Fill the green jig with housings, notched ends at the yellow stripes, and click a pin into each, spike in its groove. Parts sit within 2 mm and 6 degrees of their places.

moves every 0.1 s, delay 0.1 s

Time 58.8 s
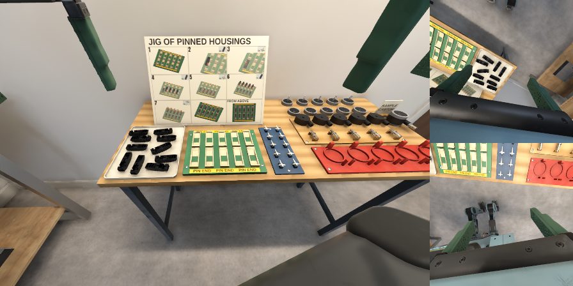C545 R553519294501600500594499535110e619481258 L452524293500600500406500465110e402495241 E480545

hold
B503500495
B511500481
B522499463
B531499448
B537498439
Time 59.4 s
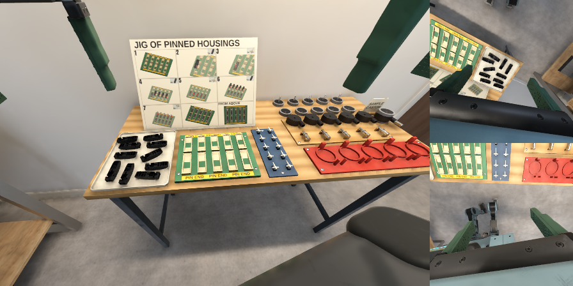C545 R553519294501600501594499535110e619481259 L452524293500600500406500465110e402495238 E480545

B539498435
B537498438
B531499447
B522499462
B511500480
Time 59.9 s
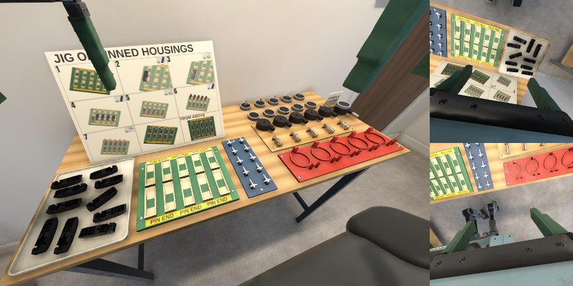C545 R553519294501600500594499535110e620481257 L452524293500600500406500465110e403495241 E480545

hold
hold
hold
hold
hold
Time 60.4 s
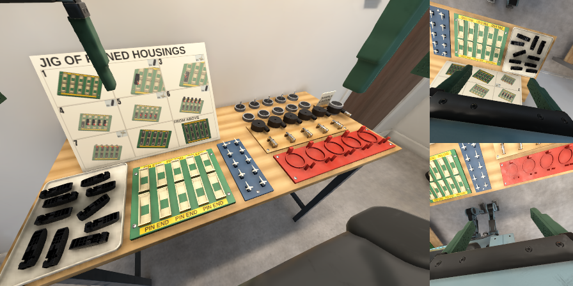C545 R553519294501600500594499535110e619481258 L452524293500600500406500465110e402495241 E480545

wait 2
E503500
E520503
E547506
E569509
E574509
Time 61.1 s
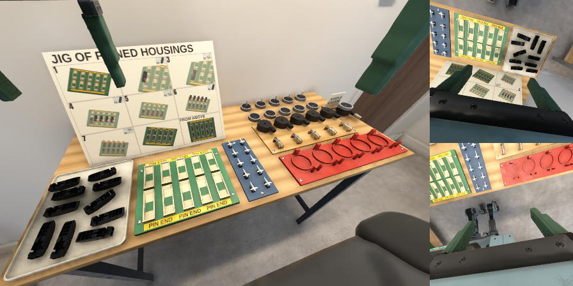C546 R560518288501600500597499524110e622481245 L459523299500600500403500475110e404495252 E487546

E555507
hold
hold
hold
hold
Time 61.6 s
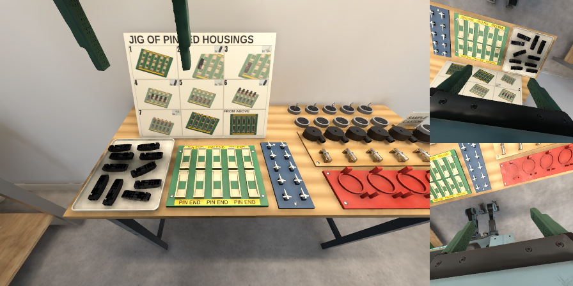C547 R572518274501600500600499502110e622480218 L476523307500600500400500498110e412494274 E500548

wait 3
R501500500
R503500500500501500500
R506500500501502501500
R509501500501504502500
R512501500502505503500e508507491
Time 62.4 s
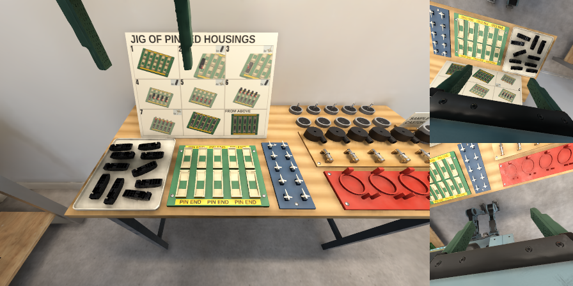C547 R574518273500600501600500499110e623481217 L476523307500600500400500498110e412494275 E500548

R515502500502506503500e509509488
R518503499502507504500e511512488
R521504499502507504500e513515488
R523506499502508505500e515518487
R523508499502509506500e516521487
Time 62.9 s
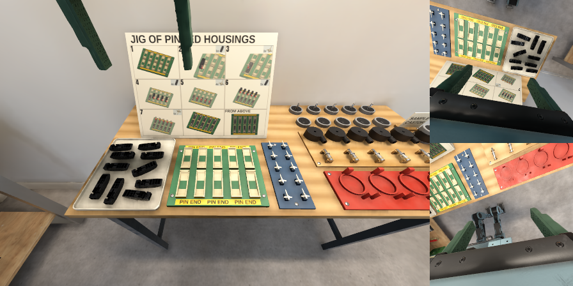C547 R583519273493600505599508487110e629487211 L476523307500600500400500498110e412494275 E500548

R524511499502509507500e517524488
R524513500501508507500e517527489
R522516500501508508500e517530491
R520519501500508508500e517532493
R517521502500507509500e517535497
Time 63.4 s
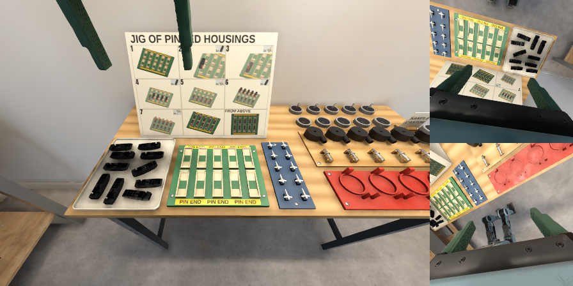C547 R597527273478597510592524470110e640505204 L476523307500600500400500498110e412494275 E500548

R513524504499506509500
R508526506499504508500
R503527508498502508500e512536510
R498527510498501508500e511537515
R493527512498500507500e509536519
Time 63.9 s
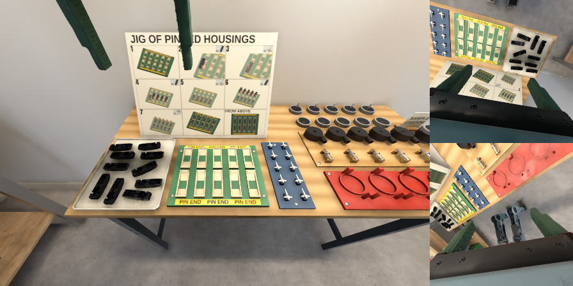C547 R601541277463592510585538463110e648524208 L476523307500600500400500498110e412494275 E500548

R487526514498498506500e506532525
R482526515497496505500e505531529
R478524515497495503500
R474521515498494501500e499522534 Le500500500
R471518514498494500500e497517535
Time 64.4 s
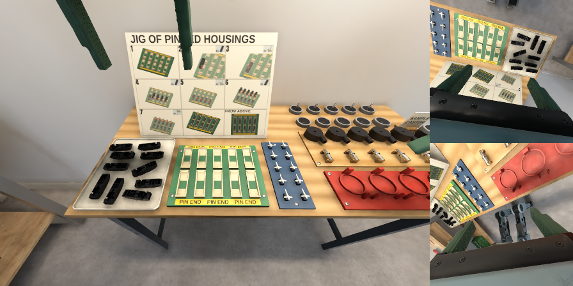C547 R592553284456590503584543466110e649538220 L476523307500600500400500498110e412494275 E500548

R468516514499492499500e493512540
R467516513499492497500e492507538
R469513511499492495500e490501537
R470510509500492494500e488496536
R471509508501492493500e487494534
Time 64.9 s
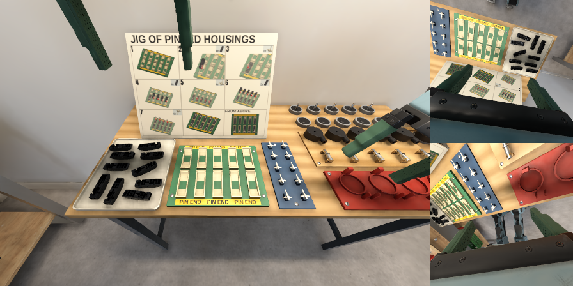C547 R574562291462592494591536479110e644543244 L476523307500600500400500498110e412494275 E500548

R473508507501493492500e486490532
R476507505502493491500e485489530
R479506504502493491500e486487526
R482505503502494491500e485483523
R485504503503495490500e486482520
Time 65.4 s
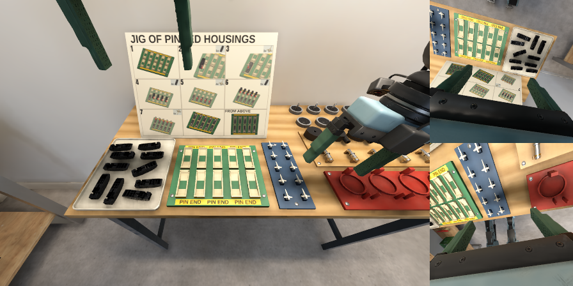C547 R563565294476597493597523491110e637538257 L476523307500600500400500498110e412494275 E500548

R488504503503496491500e487483517
R490504503503497492500e487485514
R492502503503497492500e488484512
R494502502503497493500e489487510
R496502501502498494500e490489508
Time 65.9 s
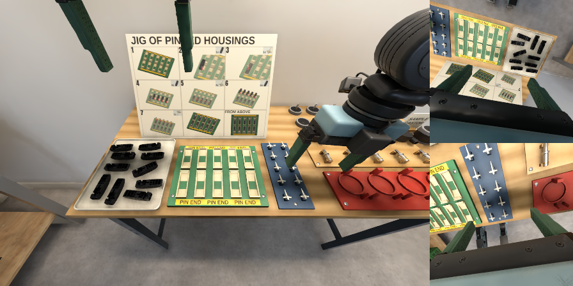C547 R556567295494600498600506499110e629528267 L476523307500600500400500498110e412494275 E500548

R498501501502499495500e493490505
R498500501502499496500
hold
hold
hold
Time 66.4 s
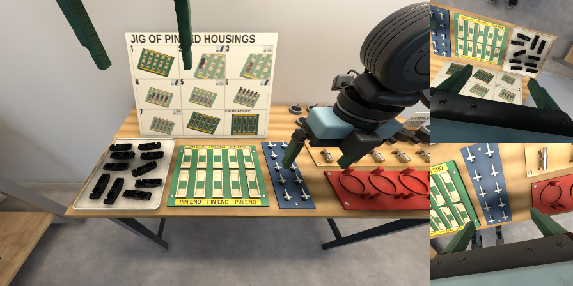C547 R556567296500600500600500500110e626525269 L476523307500600500400500498110e412494275 E500548

R500502500500500500460 L495508497500500500460
R500505500500500500460 L488519494500501500460
R499509500500500500460 L477535490500501500460
R499512500 L469548487500501500460e459524493
R500514500 L464557484500501500460e454528488
